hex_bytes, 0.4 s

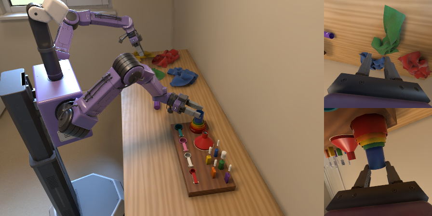R 174 703 881, 90 26 -34, 36 -1 93, 44. L -138 666 1456, 40 91 -14, 1 15 99, 37. Base. Camera 844, 0 61 79, 100 0 0

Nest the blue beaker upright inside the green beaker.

9107FE851800800800A438008008008008008009A5800800800
